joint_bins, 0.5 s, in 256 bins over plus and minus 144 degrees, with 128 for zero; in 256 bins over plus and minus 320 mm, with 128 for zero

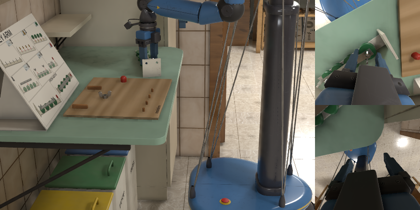R joints -11 -24 134 0 -110 14, 271 -177 130, 0 0 -100, -4 -100 0, 94. L joints -17 -5 102 0 -98 164, 393 121 47, 0 0 -100, 55 84 0, 52. Torso joints 805. Base. Camera 176 1997 597, 9 -93 -36, -100 -9 -2

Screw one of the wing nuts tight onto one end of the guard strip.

128 128 128 128 128 128 255 128 128 128 128 128 129 25 128 128 128 128
